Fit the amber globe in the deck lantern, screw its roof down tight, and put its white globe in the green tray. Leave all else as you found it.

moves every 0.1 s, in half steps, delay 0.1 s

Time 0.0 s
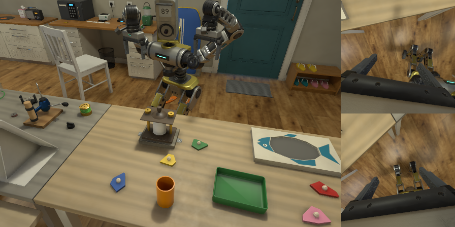C536 R455606533500600500420500560110e441571601 L546597509500600500420500560110e589576556

hold
R500496500 L500496500
R500486500e500486500 L500486500e500486500
R500472500e500468500 L500472500e500470500
R500458500e500460500 L500458500e500460500
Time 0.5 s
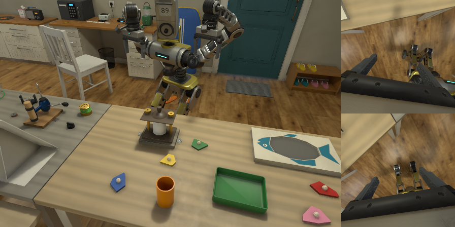C536 R455604533500600500420500560110e442570601 L546594509500600500420500560110e588575556

R500450500e503460497 L500450500e494456500
R500452500e503462497 L500452500e494456500
R500458500e501462499 L500458500e497460500
R500464500e499462501 L500464500e501462499
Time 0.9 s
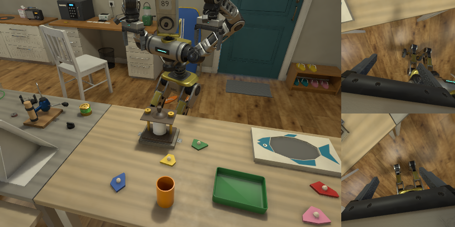C536 R455593533500600500420500560110e442561601 L546584509500600500420500560110e588565556

R500466500e499460501 L500464500e503462500
R500460500e500460500 L500460500e500460500
R500460500e500460500 L500460500e500460500
R500462500e500460500 L500462500e500462500
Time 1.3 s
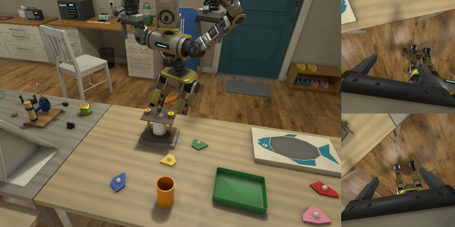C536 R455585533500600500420500560110e442552601 L546575509500600500420500560110e588556556

R499462499e500462500 L500462500e500462500
R500462500e500462500 L500462500e501462501
R500468500e499460501 L500468500e503464500
R500478500e496462504 L500480500e508470500
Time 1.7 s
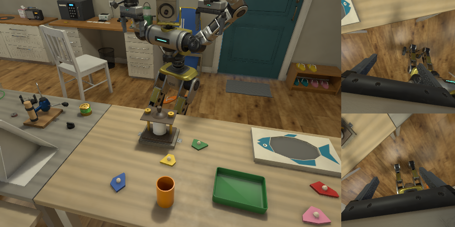C536 R455576533500600500420500560110e442543601 L546567509500600500420500560110e588548556

L500492500
R500498500
hold
hold
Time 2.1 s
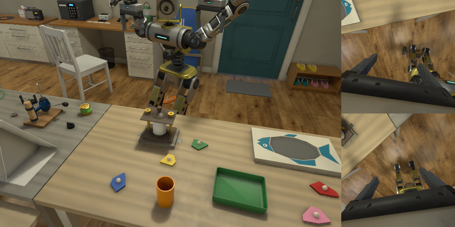C536 R454575533500600500420500560110e441539601 L546565509500600500420500560110e589544556

hold
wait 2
L500502497499502501500
L500504492496506504500
L500506489493510504500e506504506
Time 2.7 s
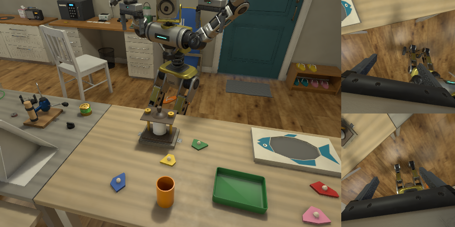C536 R454574533500600500420500560110e441539601 L545565509499600499421500561110e589544556

L500508486492512506500e507502510
L499510484490514507500e511506508
L500514480487518507500e514510508
L498516476484522507500e516512510
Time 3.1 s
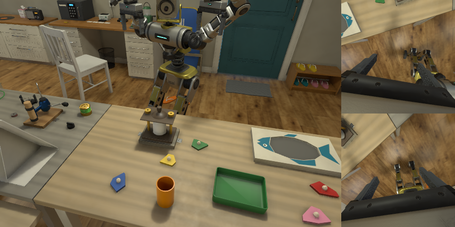C536 R454574533500600500420500560110e441539601 L545567505494599492427501569110e591546557

L498514473482524507500e518514510
L497516472479528507500e520516511
L497518469477530509500e521518513
L494516466475534509500e523520511
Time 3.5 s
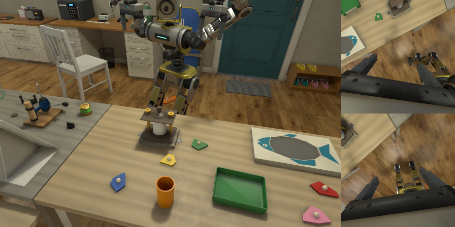C536 R454574533500600500420500560110e441539601 L545571499485597480442508581110e595549559

L491516463470536507500e524522513
L491516463466538506500e524526513
L489514463462542504500e524528513
L484512465459544502500e525530511
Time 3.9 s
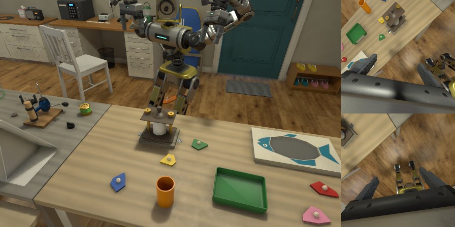C536 R454574533500600500420500560110e441539601 L543575491472589463467527590110e600554562

L480510466455546500500e524532510
L476506468450548499500e524534510
L472500469445548496500e523536508
L467492473439546493500e520534508
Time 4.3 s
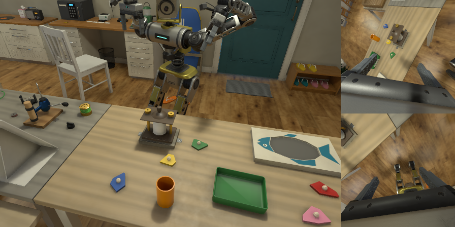C536 R454574533500600500420500560110e441539601 L538576484456572447498559581110e605561564

L465482476433544490500e517530508
L465468479428542488500e513522510
L466454483424536483500e509514511
L470440487418530481500e506508514
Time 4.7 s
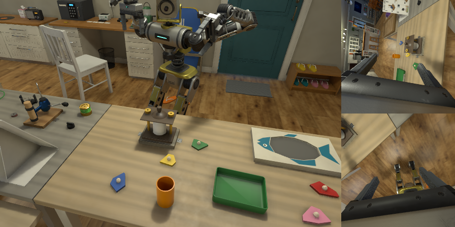C536 R455574533500600500420500560110e441539601 L531571478441545433526589537110e609567566

R500500500 L476428493414524479500e503502517
L482422499411520479500e503504514
L486416506407516483500e509516506
L493414513407514492500
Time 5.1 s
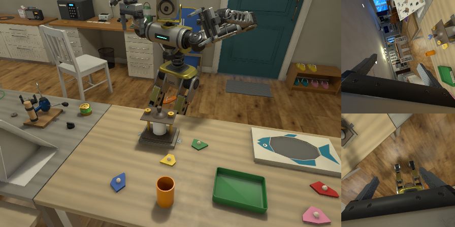C536 R454574533500600500420500560110e441539601 L526555477433507426542586470110e610569569

L494420523414514499500
L492434531422514502500
L485448541429516503500e507550462
L479460552431520502500e501554450
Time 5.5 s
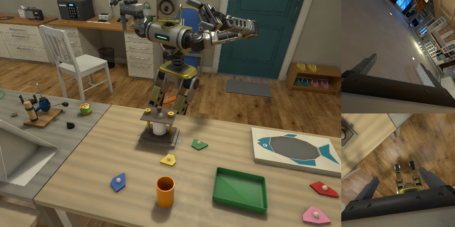C536 R455574533500600500420500560110e441539601 L524539483426464443537548421110e613578565

L471474564432524500500e497554446
L462488575432526497500e493544448
L456502586431526496500e487542445
L454518592431528493500e484538445
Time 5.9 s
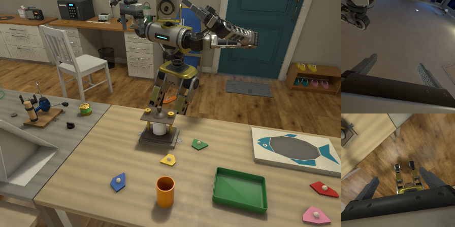C536 R455574533500600500420500560110e441539601 L516535498418445483521500402110e613589554

L452532596432530489500e480528446
L451550595432530486500e477522446
L454564592432530483500e474516446
L459576586433532479500e472508449
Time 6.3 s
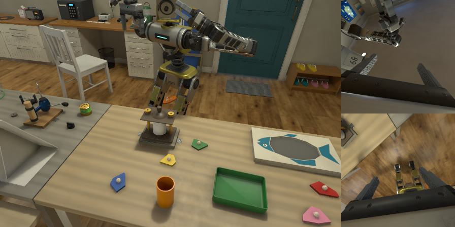C536 R455574533500600500420500560110e441539601 L506543520415455529497450414110e608596542

L465588578435532478500e470502451
L471598567436530476500e469500455
L478604554436528473500
L483604540438528472500
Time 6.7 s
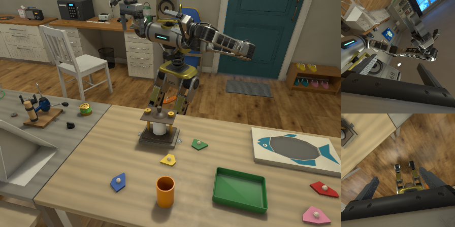C536 R455574533500600500420500560110e441539601 L498564536422493562469418452110e602597531

Re499500499 L490604524439526471500e465486462
L497602508440524469500e467480468
L504602496439522465500e466478469
L508592483445520468500e469478475
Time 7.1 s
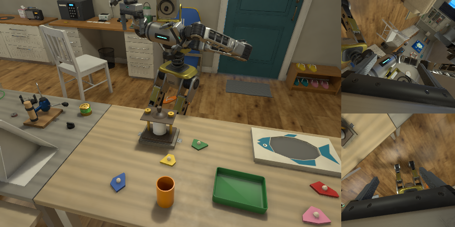C536 R455574533500600500420500560110e441539601 L497586540439540568444417499110e594595523

L513578473449516469500e470476479
L514566466452514469500e472476480
L515556459455512469500e470474482
L518546453456508470500e474476486
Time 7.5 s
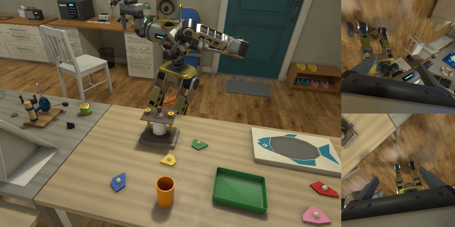C536 R455574533500600500420500560110e441539601 L500603534461576552429439535110e588590518

L521534453459506473500e480474492
L520526455463506475500e482474493
L518518456466504478500e482480493
L517512458470502479500e483480494
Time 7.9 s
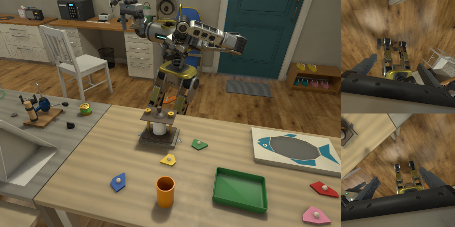C536 R455574533500600500420500560110e441539601 L504610523480594528421468553110e583584515

L515506462473502482500e484480496
L515502467476502485500e487482499
L514500472480500486500
L510498476483500489500
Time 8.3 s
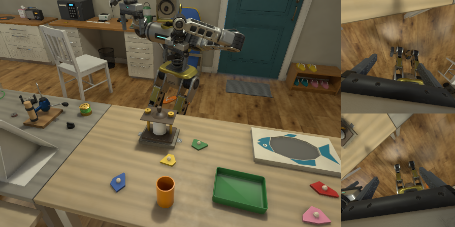C536 R454574533500600500420500560110e441539601 L508611515494599509419490558110e580580515

L507498482487500490500
L506498489491500494500
L503498494
hold
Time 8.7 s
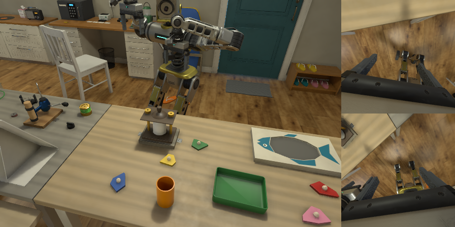C536 R454574533500600500420500560110e441539601 L509611512500600500419500558110e578578514

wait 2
B501500502
B503500508
B505500516
B507500525
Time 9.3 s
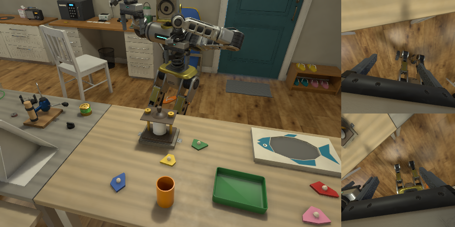C536 R455574532500600500420500559110e441539600 L510610511500600500418500558110e579578515

L503500500 B510500533
R501500499 B513501540
B515501546
B516501553
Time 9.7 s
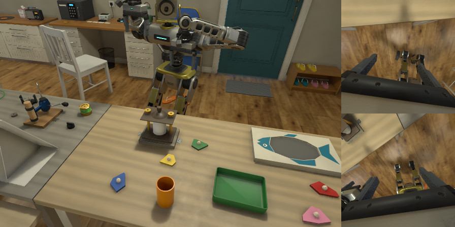C536 R461574524500600500414500551110e441539590 L518610509499600500413499549110e586578519

L500500500499498499500 B518501559
B520501564
B522501569
B523501573
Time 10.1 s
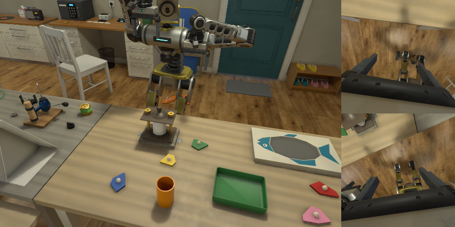C536 R475574511500600500406500535110e443539573 L534610506500600500405500532110e599578528

R503500500 L501500501 B523502576
B524502579
B525502581
B525502581
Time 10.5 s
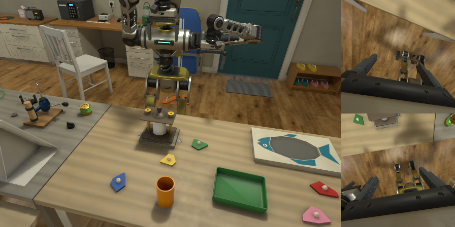C536 R496574498500600500401500512110e451539550 L554610507500600500400500509110e612578543

B525502581
B525502580
B525502578
B524501576
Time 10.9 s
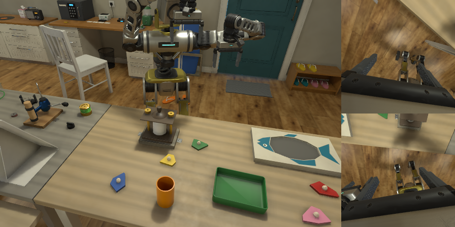C536 R522574490500600500401500487110e464539529 L576610513500600500401500484110e623578562

B522501573
B521501569
B520502564
B518501558
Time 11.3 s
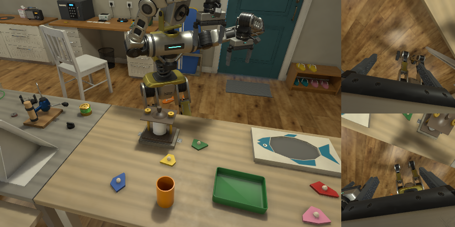C536 R545574488500600500406500465110e481539513 L593610522500600500407500462110e627578582

B516501552
R497500500 B514501546
B512500539
B510500532
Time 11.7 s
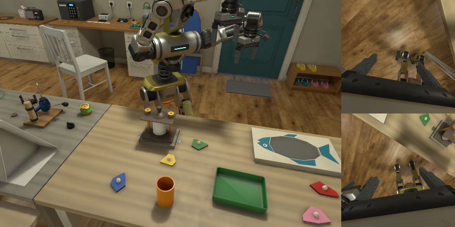C536 R563574490500600500413500450110e495539504 L604610532500600500415500448110e628578596

L499500499 B508500524
B505500516
R499500499 L500500497 B502500508
L499500499500502500500 B502500499
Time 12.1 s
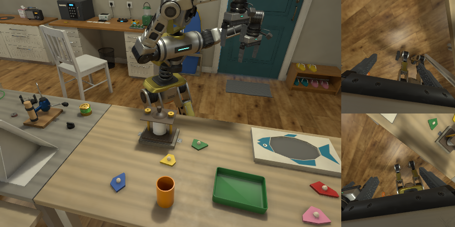C536 R571575492500600500417500444110e502539501 L608611537500600500419500441110e628578603

B505500489
B510500478
R500500497 L500500497 B515500467
B519499457
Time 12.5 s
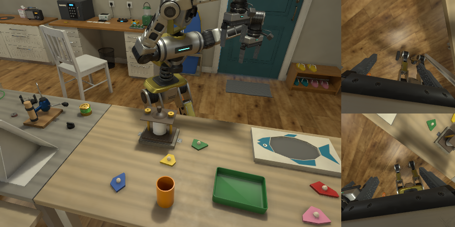C536 R569574488500600500416500446110e501539499 L608611532500600500417500444110e630578597

L500500497 B523499449
R499500499 B526499441
B529498434
R499500499 L499500499 B531498429
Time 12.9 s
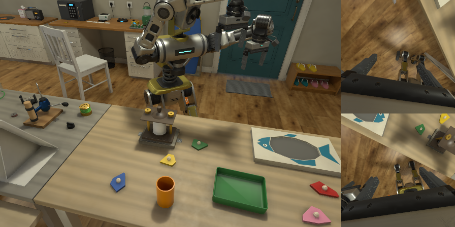C536 R561574470500600500408500460110e495539492 L607610508500600500409500458110e638578569

B532498425
B533497423
B534497423
B534498424
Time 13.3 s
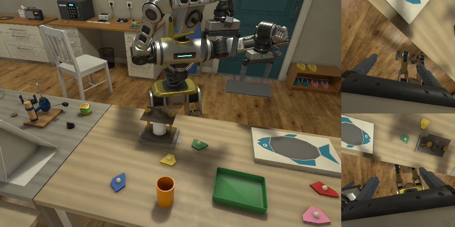C536 R544574447500600500402500482110e484539484 L597611473500600500402500479110e641578525

B532498426
B530498430
R499500501 B528498436
B525498443
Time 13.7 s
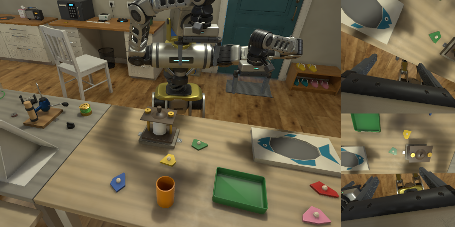C536 R522574429500600500400500504110e473539478 L580611442500600500400500502110e635578483

B522499451
B517500460
B513500470
B508500480
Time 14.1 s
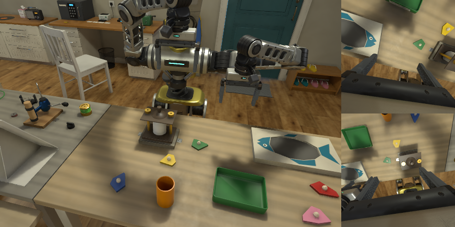C536 R505575419500600500402500520110e464539475 L564611423500600500402500518110e625578455

R501500501 L501500501 B504500491
R504500501 L504500501
hold
hold
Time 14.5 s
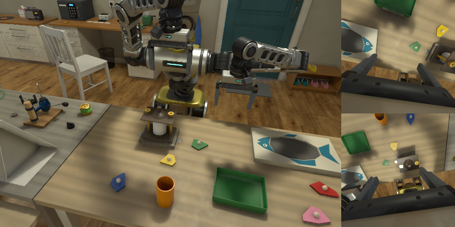C536 R501574417500600500403500524110e462539475 L560611419500600500402500521110e622578449

hold
R496508504500524500497 L503510497500500500475
R492516509500550500491e480494509 L506520494500500500460
R487524510500572500500e475490511 L506524494500500500460
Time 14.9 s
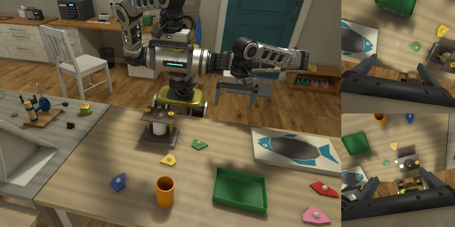C536 R501575418500600500405500531107e462538475 L561611419500600500402500521101e622579449

R484530513500588500495e472490514 L504522496500500500489
R482532516500596500500e468492513 L503512497
R482532516500598500494e463496509
R483532514500598500500e463500503 L500500500
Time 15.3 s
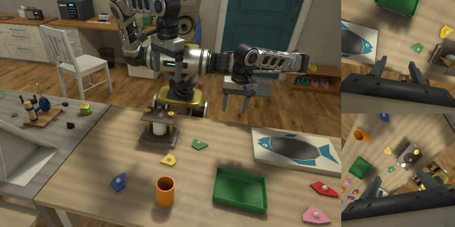C536 R498581420500600500441500581096e455537478 L562616418500600500402500521060e623581450

R485532516500598500494e467500504
R485532516500598500500e470500507
R483530514500598500495e470500507
R483532514500598500500e473500507
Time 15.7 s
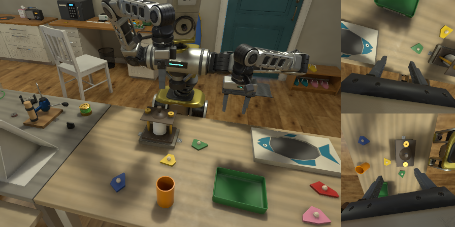C536 R494589424500600500512500599084e448536479 L562616418500600500402500521060e623581450

R483532514500598500494e476500507
R483532514500598500500e475502506
R483532514500598500495e477502509
R483532514500598500500e477502506
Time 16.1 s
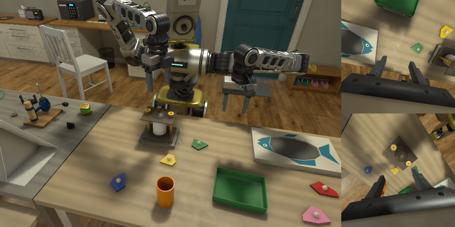C536 R490596427500600500576500565073e442536480 L562616418500600500402500521060e623581450

R485530516500598500494e475506503
R483532517500598500500e477506503
R483532514500598500494e480504506
R483530514500598500500e480504503
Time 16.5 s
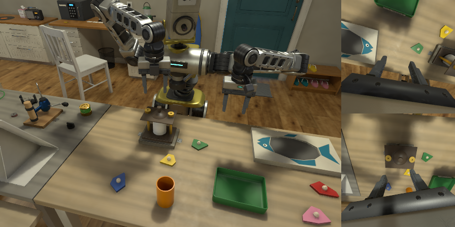C536 R487603430500600500600500496062e437537482 L562616418500600500402500521060e623581450

R483532514500598500495e479506501
R483532514500598500500e480506503
R482532516500598500494e479508501
R483532517500598500500e477510500
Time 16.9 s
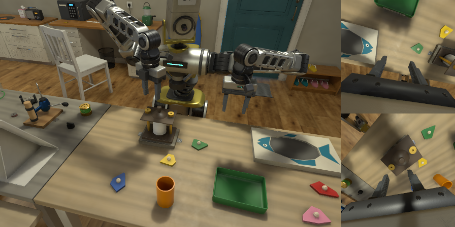C536 R483610433500600500571500429051e432538482 L562616418500600500402500521060e623581450

R483532514500596500497e484506501
R487526510500578500500e496498507
R492518509500556500500
R494510506500532500500
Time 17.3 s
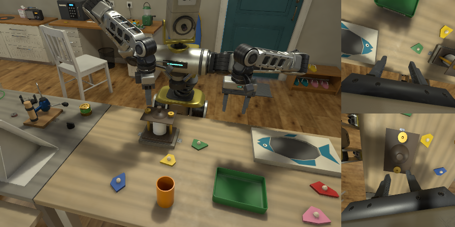C536 R479617436500600500510500400042e429539483 L562616418500600500402500521060e623581450

R499502501500512500500
R500500500
hold
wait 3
R500512500500502500497
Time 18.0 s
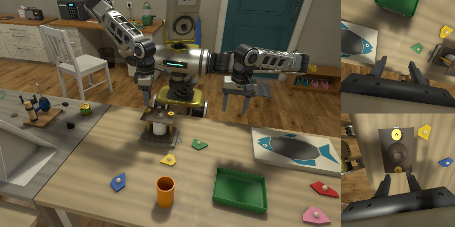C536 R479618437500600500495500400042e430538484 L562616418500600500402500521060e623581450

R499526501501502499492
R497540500
R497546500
R499540501
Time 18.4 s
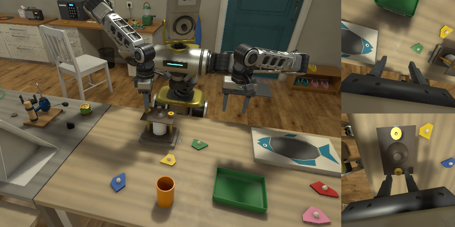C536 R478623437501600500494500400034e430540482 L562616418500600500402500521060e623581450

R500526500
R500514500
R500504500
hold
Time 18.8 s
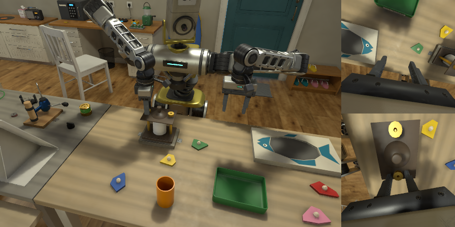C536 R478630437501600500494500400034e430541480 L562616418500600500402500521060e623581450

R500498500500500500466
hold
hold
hold
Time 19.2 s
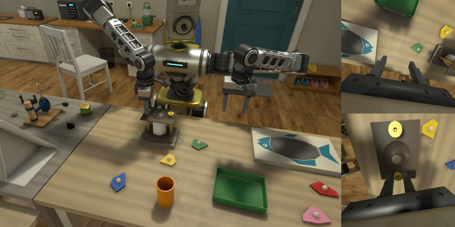C536 R478630437501600500494500400025e430541480 L562616418500600500402500521060e623581450

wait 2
R500500500500452500500
R500500500500406500500
R500500500500392500500
R500500500500392500500
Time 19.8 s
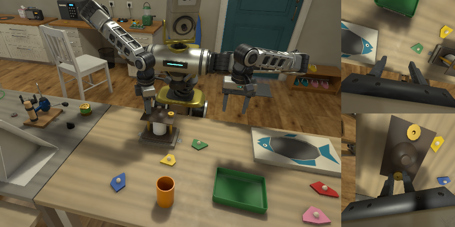C536 R478630437500600500539500408023e427544478 L562616418500600500402500521060e623581450

R500500500500392500500
R500500500500390500500e477528486
R500500500500390500500
R500500500500390500500
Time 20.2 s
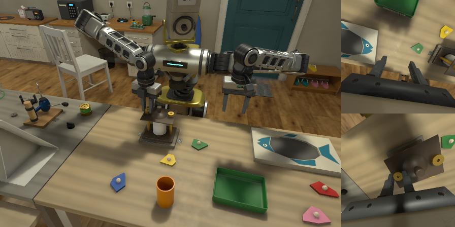C536 R478630437500600500594500467023e421551474 L562616418500600500402500521060e623581450

R500500500500390500500
R500500500500390500500e484528487
R500500500500392500500
R500500500500392500500
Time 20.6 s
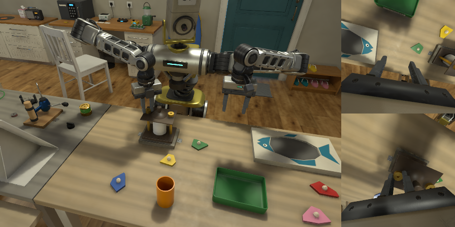C536 R478630437500600500588500548023e417558471 L562616418500600500402500521060e623581450

R500500500500390500500e489528489
R500500500500390500500
R500500500500390500500
R500500500500390500500e493522493
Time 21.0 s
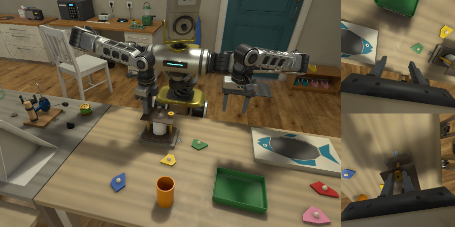C536 R478630437500600500524500597023e414565468 L562616418500600500402500521060e623581450

R500500500500390500500
R500500500500390500500
R500500500500390500500e494520492
R500500500500390500500
